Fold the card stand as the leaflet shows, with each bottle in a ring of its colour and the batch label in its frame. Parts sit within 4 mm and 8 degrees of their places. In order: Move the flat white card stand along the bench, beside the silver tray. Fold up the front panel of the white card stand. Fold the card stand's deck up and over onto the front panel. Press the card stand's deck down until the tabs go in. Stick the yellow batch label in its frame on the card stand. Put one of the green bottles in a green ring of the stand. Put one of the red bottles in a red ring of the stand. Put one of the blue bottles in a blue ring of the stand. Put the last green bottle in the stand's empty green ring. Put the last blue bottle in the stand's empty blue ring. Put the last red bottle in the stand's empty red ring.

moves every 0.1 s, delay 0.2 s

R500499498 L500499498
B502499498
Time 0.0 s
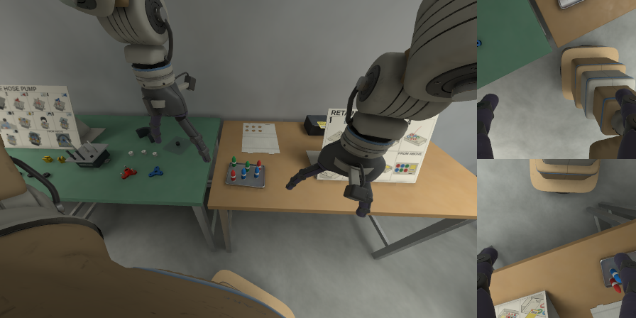C545 R546575296500600500411500545126t500426646i500574647e580493253 L464562322500600500589500455126t500575646i500426647e412486307

B508496495
R502499499 L502498499 B516493489
B524489484
B531486479
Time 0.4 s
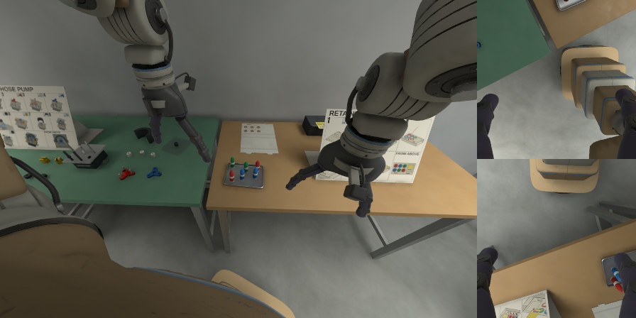C545 R546575296500600500411500545126t500426646i500574647e580493254 L465562322500600500589500455126t500575646i500426647e412487307

B537483475
B541481472
B542479471
B543479470
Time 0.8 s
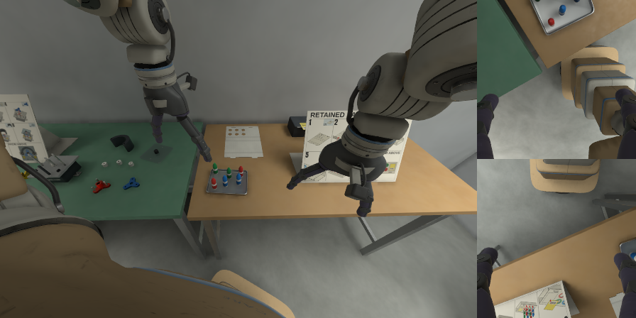C545 R547576296500600500411500545126t500426646i500574647e578493253 L465562323500600500589500455126t500575646i500426647e410486305

B544479470
B541481472
B536483475
B531485478
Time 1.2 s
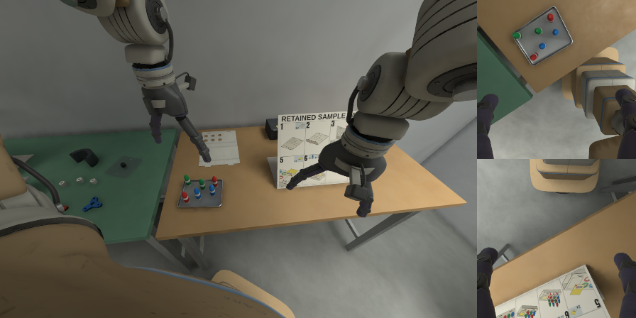C545 R546576296500600500411500545126t500426646i500574647e579493253 L464562322500600500589500455126t500575646i500426647e411486306

B524489483
B517493489
B509496495
hold
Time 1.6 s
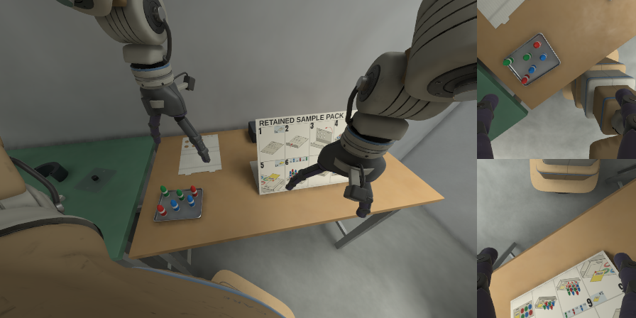C545 R545575296500600500411500545126t500426646i500574647e579493253 L464561322500600500589500455126t500575646i500426647e410486306

R499499498
hold
hold
hold
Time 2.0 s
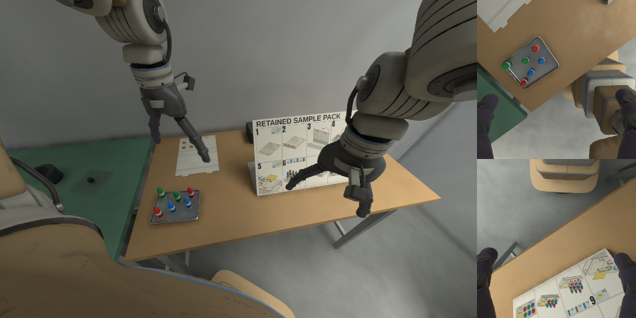C545 R546575296500600500411500545126t500426646i500574647e580493253 L464561322500600500589500455126t500575646i500426647e411486307

hold
hold
hold
L500498499
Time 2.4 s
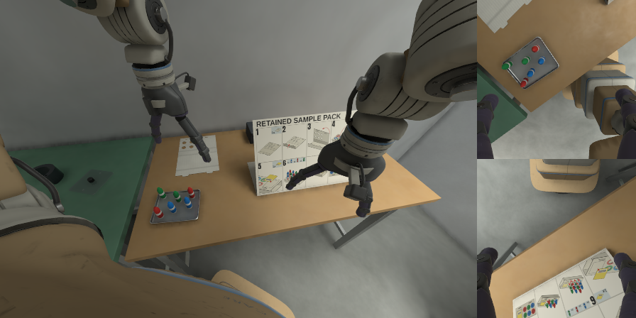C545 R546576296500600500411500545126t500426646i500574647e580493253 L464561322500600500589500455126t500575646i500426647e411486307

L498498503501498499500
L494497509502494497500e492501497
L489496516504491496500e486502493
L484495521505488494500e481504491
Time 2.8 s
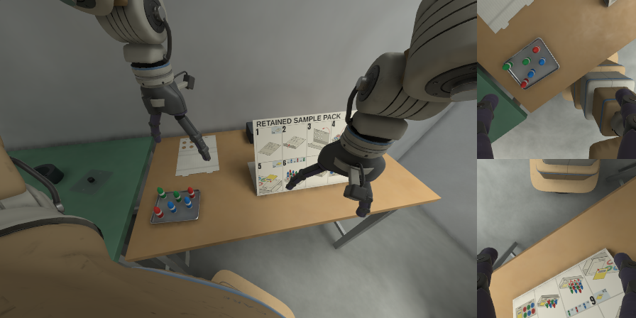C545 R546576296500600500411500545126t500426646i500574647e580493253 L464561324501600501590499457126t500575646i500426647e411487307

L479495526506486492500e476507489
L474496530506483491500e472509487
L468498533507480490500e469514486
L464501534507479488500e466519485
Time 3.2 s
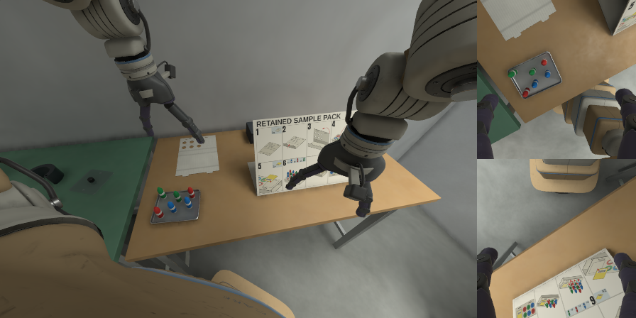C545 R546575296500600500411500545126t500426646i500574647e580493253 L455560336512599509597491477126t500575646i500426647e399490301

L461507533506478488500e466524486
L459513532505478487500e467529487
L460521529504479488500e469534489
L464528526503480488500e472538493
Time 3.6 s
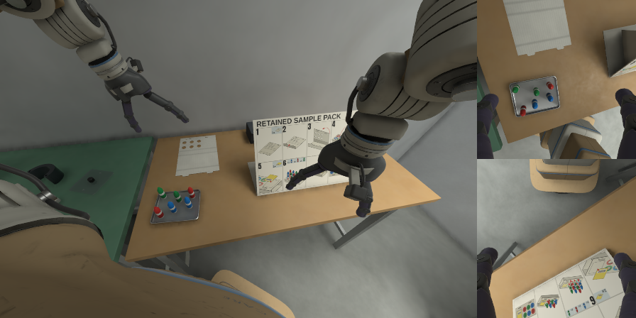C545 R546575296500600500411500545126t500426646i500574647e580493253 L442562349523595520597476503126t500575646i500426647e388496296

L470535522501481489500e477541497
L479541518500483490500e483542501
L487545515499486492500e488542504
L496546512499489493500e494541508
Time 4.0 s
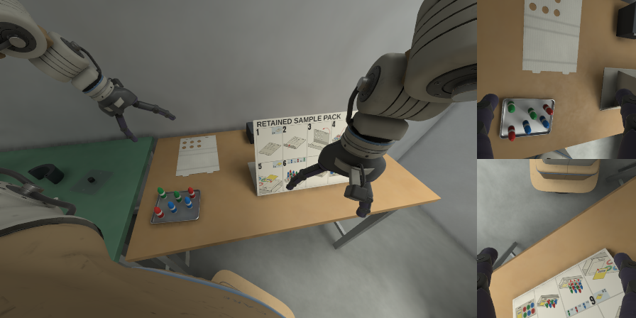C545 R546576296500600500411500545126t500426646i500574647e580493253 L427578361534589531585457530126t500575646i500426647e375517293

L503546510498491495500e498537511
L509542507498494496500e503533514
L513538506498496498500e505530515
L515533504498497499500
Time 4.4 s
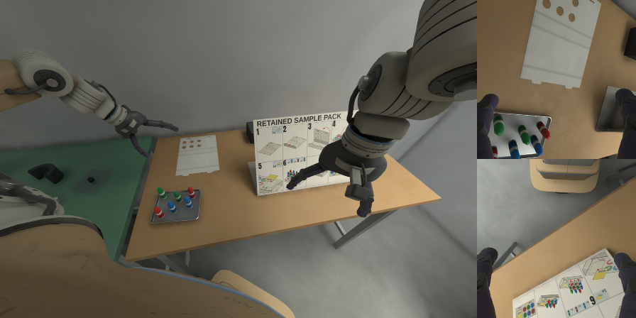C545 R546575296500600500411500545126t500426646i500574647e580493253 L428597366538587532576451543126t500575646i500426647e374532297

L515527502
L513521502e507517512
Re498499501 L510515501500500501500e507511510
L507508500e505507508
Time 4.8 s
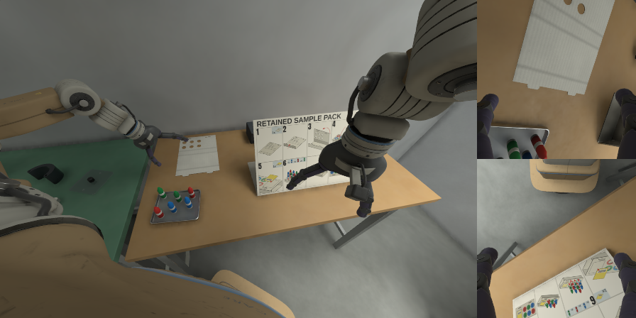C545 R546575296500600500411500545126t500426646i500574647e580493253 L433609368538587531575451546126t500575646i500426647e376539301

L505503499e503504506
hold
L500498499500500500500
hold
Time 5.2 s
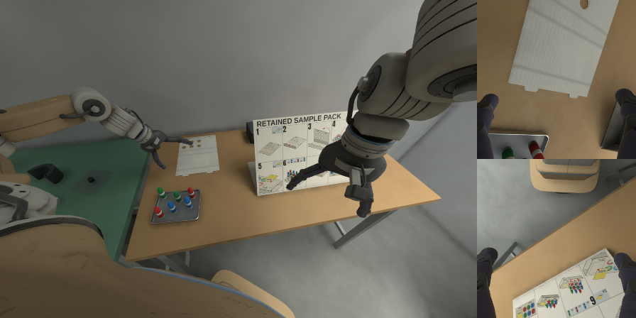C545 R546575296500600500411500545126t500426646i500574647e580493253 L436612369537588531575452546126t500575646i500426647e378542304

L500498498
hold
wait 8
L502501505502500502500t500489500i500511500
L503503511504501505500t500488500i500512500
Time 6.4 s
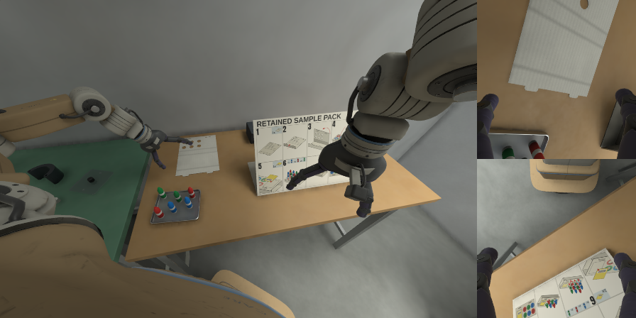C545 R546575296500600500411500545126t500426646i500574647e580493253 L435612369537588531575452546126t500575646i500426647e378542304

L503504514506502506500t500489500i500511500
L502504513506502506500t500492499i500510499
L502504513506502506500t500494500i500511500
L502504513506501505500t500494500i500511500
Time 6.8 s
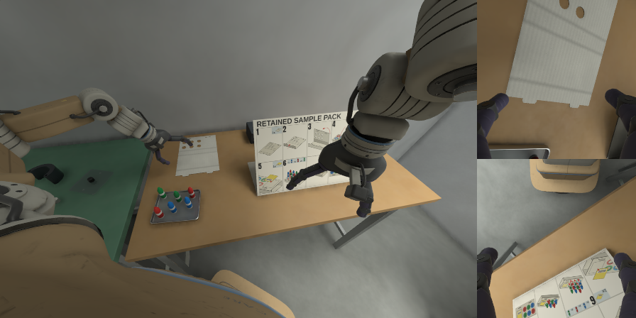C545 R546575296500600500411500545126t500426646i500574647e580493253 L436615374532588536579455541104t500561646i500440647e381546307

L503504513506501506500t500494500i500512500
L503504513505502506500t500493500i500512497
L503504514505502506500t500493500i500512492
L502504514505501506500t500492500i500513486
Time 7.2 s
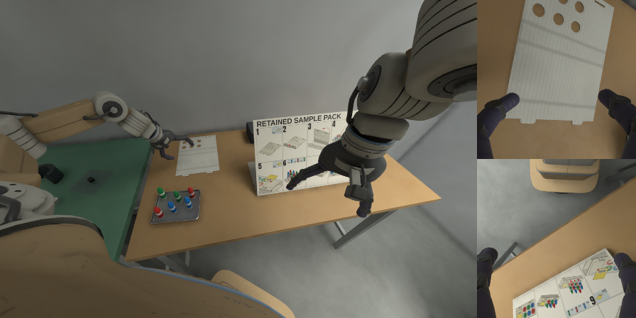C545 R546575296500600500411500545126t500426646i500574647e580493253 L437617381526587542584459535082t500553646i500454646e384549311

L503504513506501506500t500492498i500511487
L503504513506502506500t500492494i500510491
L502504512505502506500t500492491i500510496
L503504513505501507500t500490489i500509499
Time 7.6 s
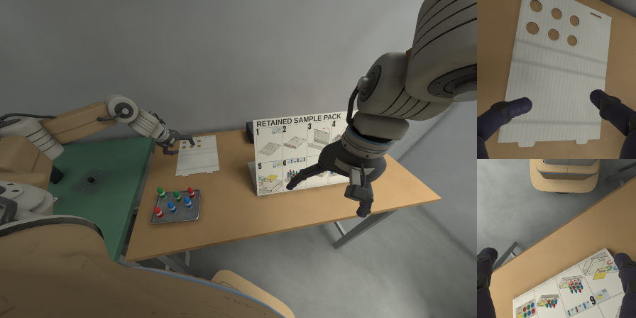C545 R546575296500600500411500545126t500426646i500574647e580493253 L438620387519586548588463530057t500543644i500470632e388552314

L503504513505501507500t500489489i500505500
L503504513505501506500t500491493i500503500
L502504513505502506500t500493496
L502504513505502507500t500495499
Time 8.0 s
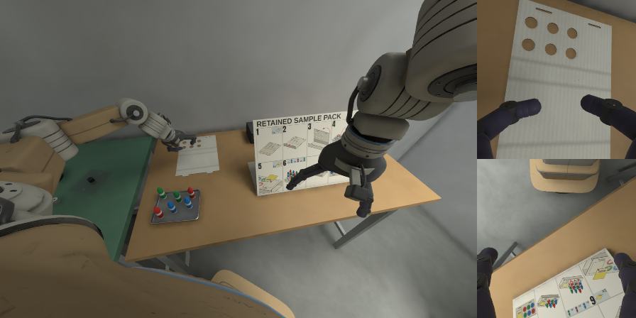C545 R546575296500600500411500545126t500426646i500574647e580493253 L439622393513584553592470526036t500530631i500477631e392555317

L503504513505501507500t500495500i500501500
L503504513504501507500t500495500
L502504513504501507500
L503504514504501507500
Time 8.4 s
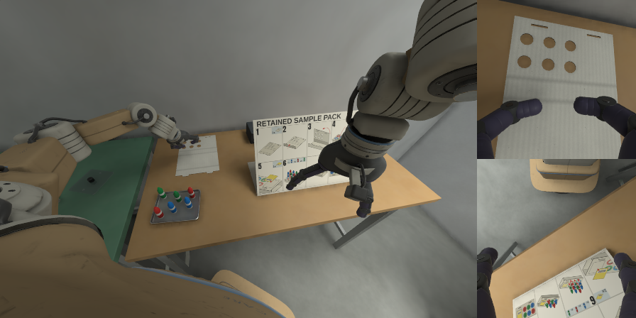C545 R546575296500600500411500545126t500426646i500574647e580493253 L439624399507582557594476523030t500525630i500478631e396557319

L503504513505501506500
L503504513505502506500
L502503513504501507500
L502503513504501507500
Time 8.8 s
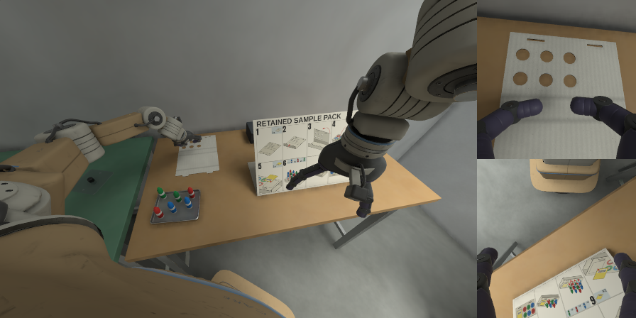C545 R546575296500600500411500545126t500426646i500574647e580493253 L440627406500578562597485519027t500522630i500478631e402560322

L503504513504501507500
L503505513504501507500
L503504513504501507500
L502503512504501507500
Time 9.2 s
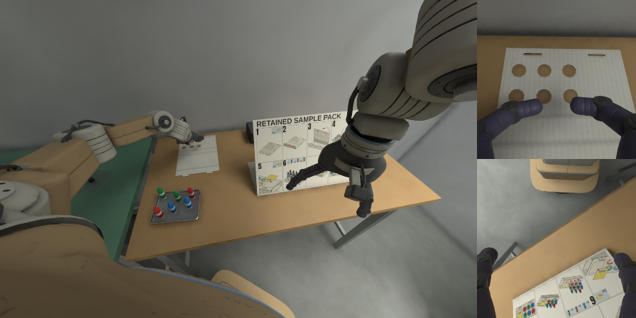C545 R546575296500600500411500545126t500426646i500574647e580493253 L441630413493575566598494517027t500522630i500478631e409562325

L501501507
hold
hold
hold
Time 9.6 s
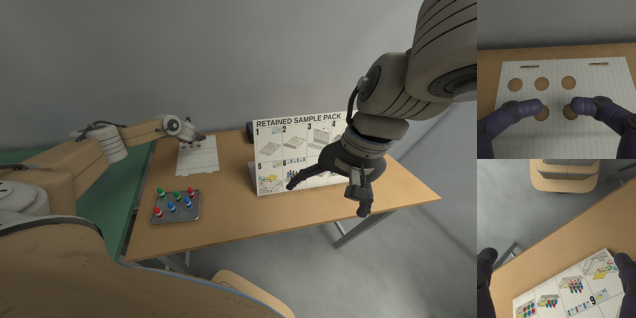C545 R546575296500600500411500545126t500426646i500574647e580493253 L441631416489572568599500516027t500522630i500478631e413563326

hold
hold
L501497498
L502496497
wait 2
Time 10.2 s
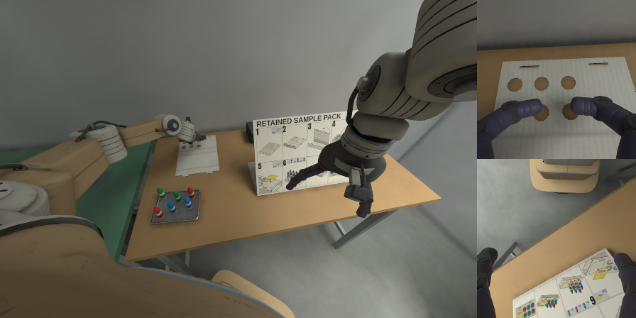C545 R546575296500600500411500545126t500426646i500574647e580493253 L441631416489572569599500516027t500522630i500478631e413563326

hold
L500505498
L499512497
L499516497
L499515497e509503502
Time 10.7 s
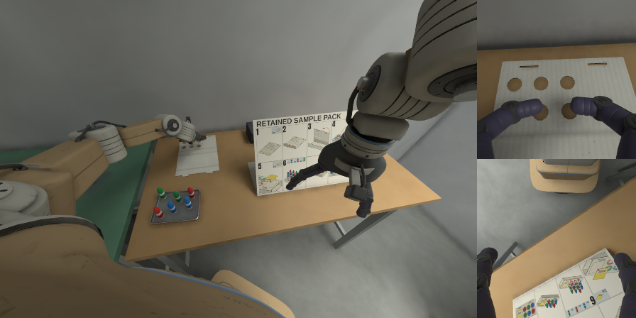C545 R546575296500600500411500545126t500426646i500574647e580493253 L441632416489572568599500516027t500522630i500478631e413564326

L500511498
L500506499
L501505498
L500504498
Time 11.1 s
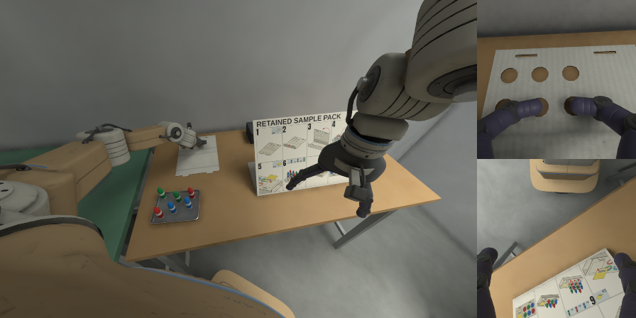C545 R546576296500600500411500545126t500426646i500574647e580493253 L441639416489572569599500516027t500522630i500478631e415566326

L500504498
L500504498
hold
Lt500501500i500502500
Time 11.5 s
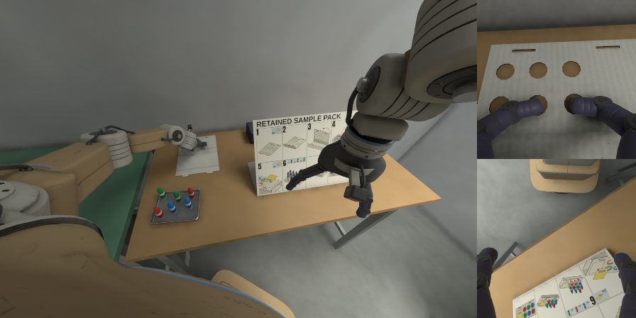C545 R546576296500600500411500545126t500426646i500574647e580493253 L441641416489572569599500516027t500522630i500479630e416567326

Lt500499499i500505498
Lt500496498i500508497
Lt500495498i500510497
Lt500490496i500515493
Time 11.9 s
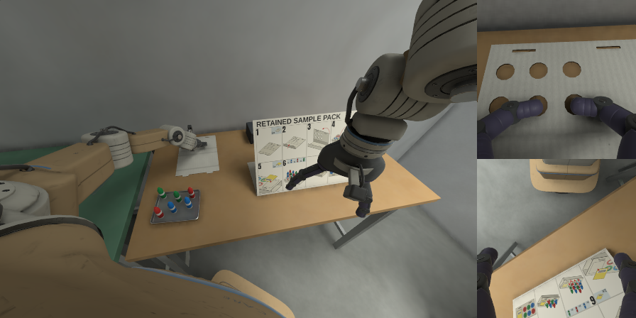C545 R546576296500600500411500545126t500426646i500574647e580493253 L441641416489572569599499517025t500522629i500480629e416567326

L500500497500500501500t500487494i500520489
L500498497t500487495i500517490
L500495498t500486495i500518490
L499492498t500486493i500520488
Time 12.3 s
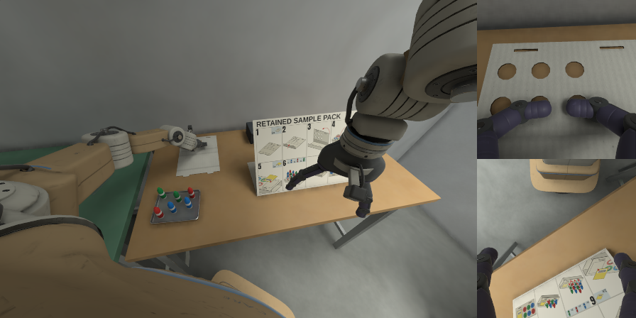C545 R546576296500600500411500545126t500426646i500574647e580493253 L441642416489572569599499517013t500517627i500487627e416567326

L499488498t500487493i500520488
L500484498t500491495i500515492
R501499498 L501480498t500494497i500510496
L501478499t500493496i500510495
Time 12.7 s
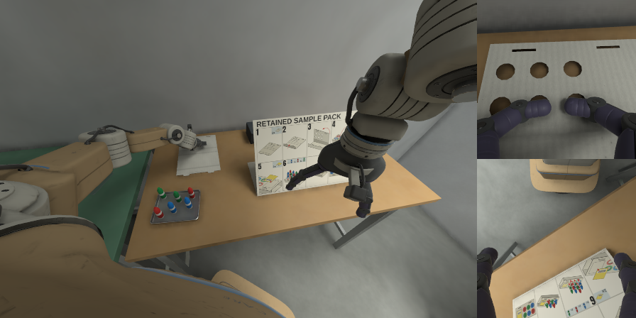C545 R546576296500600500411500545126t500426646i500574647e580493253 L441639415489572569599500516012t500516629i500487629e415565326

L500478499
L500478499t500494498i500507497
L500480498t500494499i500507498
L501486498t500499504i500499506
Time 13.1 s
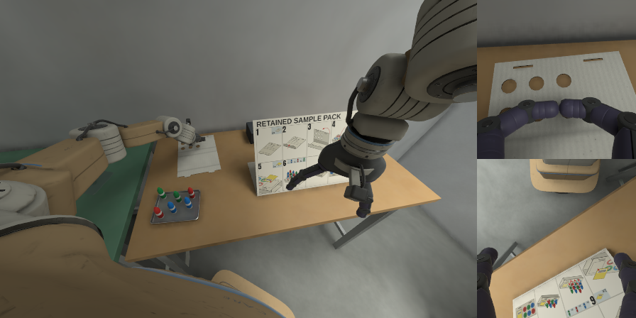C545 R546576296500600500411500545126t500426646i500574647e580493253 L441632416489572569599500516000t500510626i500496625e413562326

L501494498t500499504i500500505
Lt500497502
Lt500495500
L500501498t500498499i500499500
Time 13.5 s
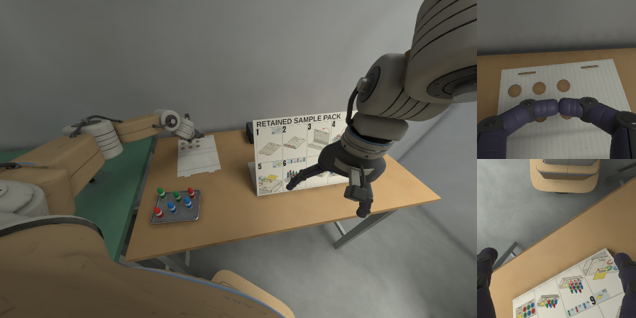C545 R546576296500600500411500545126t500426646i500574647e580493253 L441627416489572569599500517000t500509631i500495631e411560327

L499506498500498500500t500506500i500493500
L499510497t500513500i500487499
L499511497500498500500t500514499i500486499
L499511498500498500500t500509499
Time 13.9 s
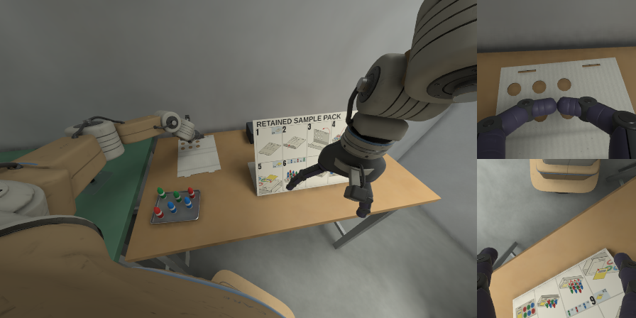C545 R546576296500600500411500545126t500426646i500574647e580493253 L441630415487572568598500518007t500513631i500489631e412561326

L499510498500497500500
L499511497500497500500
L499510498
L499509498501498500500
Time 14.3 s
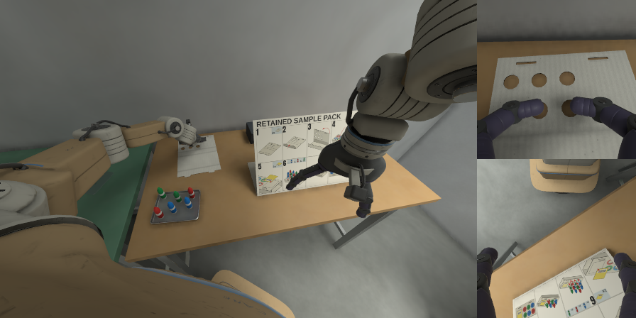C545 R546576296500600500411500545126t500426646i500574647e580493253 L440635415485572567598500522026t500522630i500479630e415564326

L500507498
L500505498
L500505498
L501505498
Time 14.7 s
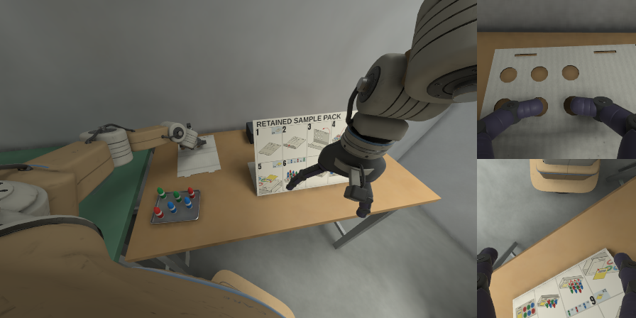C545 R546576296500600500411500545126t500426646i500574647e580493253 L440639415484572568597500524027t500522630i500479630e417566326

L501505498
L500503498
hold
hold
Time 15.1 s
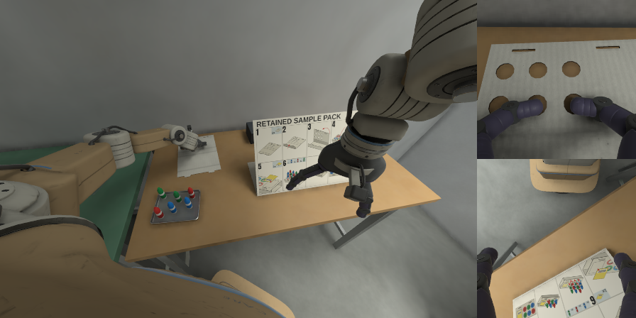C545 R546576296500600500411500545126t500426646i500574647e580493253 L440641415484572568597499524026t500522630i500479630e417567326

Lt500495501i500504501
hold
hold
Lt500497501i500504501
Lt500498500i500504500
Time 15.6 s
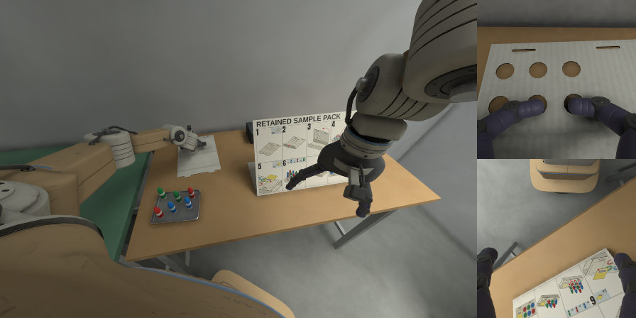C545 R546576296500600500411500545126t500426646i500574647e579493253 L440641415484572568597499524020t500518630i500481630e417567326

Lt500498500i500504500
Lt500498500i500504500
L500501498t500497501i500504501
Li500504501
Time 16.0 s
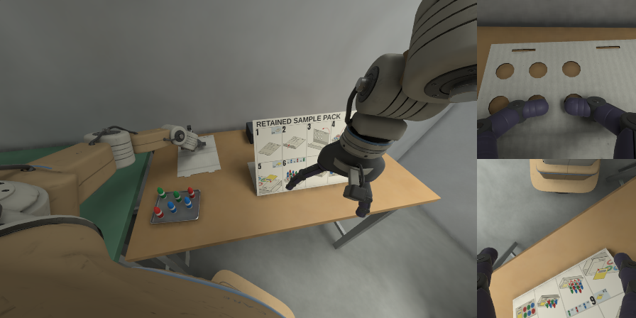C545 R546576296500600500411500545126t500426646i500574647e579493253 L440641415484572568597499524013t500515629i500486630e417567326

Lt500498499i500505498
Lt500493495i500514492
Lt500487491i500521485
Lt500486491i500522485
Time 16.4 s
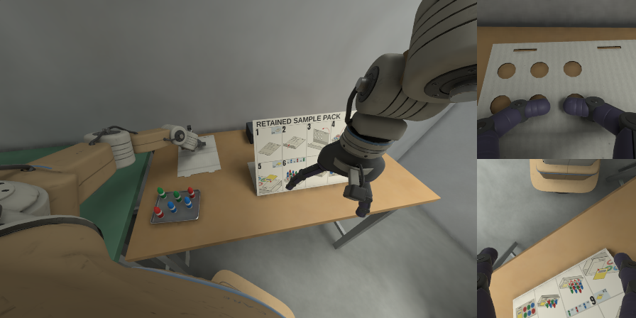C545 R546576296500600500411500545126t500426646i500574647e579493253 L439641416484572568597499524012t500515629i500486630e418567327

L500500498t500485491i500523485
L500499498
L500498498
L500497498
L500494498
L500490498
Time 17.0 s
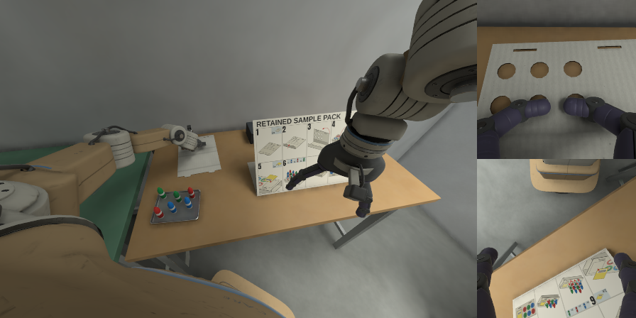C545 R546576296500600500411500545126t500426646i500574647e580493253 L440641415484572568597500524012t500515630i500487630e417567326

L501484498t500488493i500518488
L501479498t500492495i500513492
L500477499t500493496i500511494
L500477499
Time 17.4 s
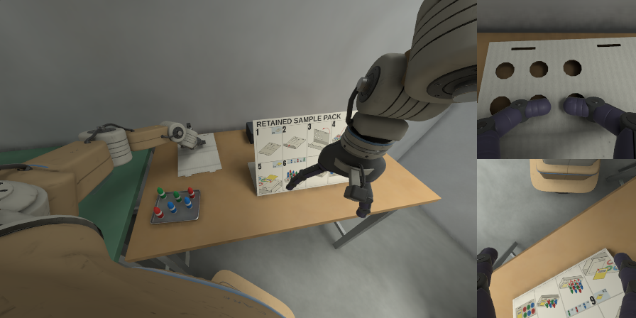C545 R546576296500600500411500545126t500426646i500574647e580493253 L440636415484572568597500524012t500515630i500487630e415564326

L500478498
L501480498
L501486499
hold
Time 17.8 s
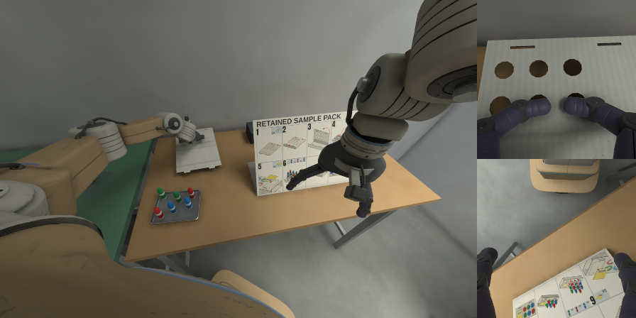C545 R546576296500600500411500545126t500426646i500574647e580493253 L440628415484572568597500523012t500515630i500487630e413561327

hold
hold
L514494490500501500500
L528491482500502500500
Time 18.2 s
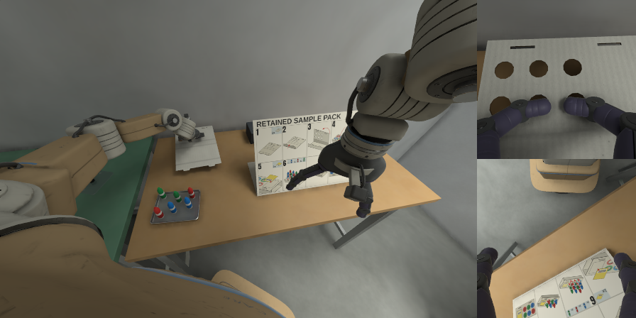C545 R546576296500600500411500545126t500426646i500574647e580493253 L440627415484572568597500524012t500515630i500487630e413560327

L536489479500503501500t500492495i500512493
L536489479499503501500t500490494i500515491
L536488479500503500500t500489493i500517490
L534490477500502500500t500490494i500514492
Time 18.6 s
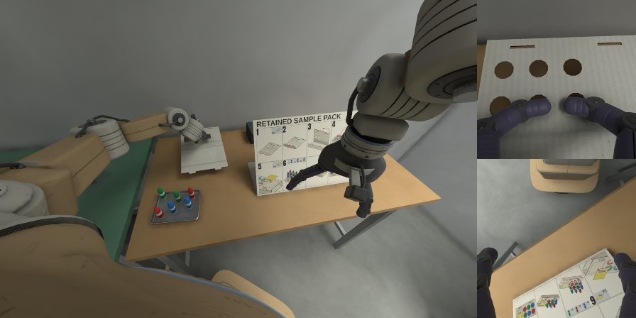C545 R546576296500600500411500545126t500426646i500574647e580493253 L452623408486572568598500520012t500515630i500487630e416561328

L532492474500502500500t500491494
L529494470499502500500t500490494
L526497465t500489493i500517490
L524499463500501500500t500487492i500519488
